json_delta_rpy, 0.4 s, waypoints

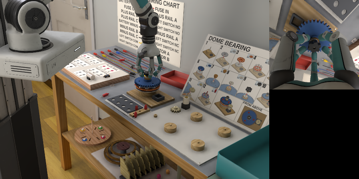R 367 449 107, 0 0 -100, -53 85 0, 47, tips 0 -31 147, 30 -10 146, 19 26 146, -18 26 147, -30 -10 147. Base. Camera 686 -938 682, -24 87 -42, 96 27 0

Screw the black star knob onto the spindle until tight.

{"arm": {"position": {"x": -0.2, "y": -0.1, "z": -0.1}, "rotation": {"roll": -0.1, "pitch": 0.1, "yaw": 48.8}, "thumb": {"thumb_x": 0.0, "thumb_y": -0.1, "thumb_z": 0.0}, "index": {"index_x": 0.6, "index_y": 0.2, "index_z": -0.2}, "middle": {"middle_x": 0.4, "middle_y": 0.3, "middle_z": 0.2}, "ring": {"ring_x": 0.0, "ring_y": -0.2, "ring_z": 0.0}, "little": {"little_x": 0.4, "little_y": 0.0, "little_z": -0.1}}}
